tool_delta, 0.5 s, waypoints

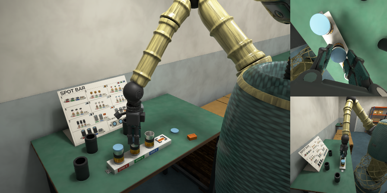R -52 579 826, -1 100 1, 11 0 99, 44. Base. Camera 1496, 0 41 91, 100 0 0

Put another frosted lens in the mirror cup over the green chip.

R499500499500500500515 B500500500
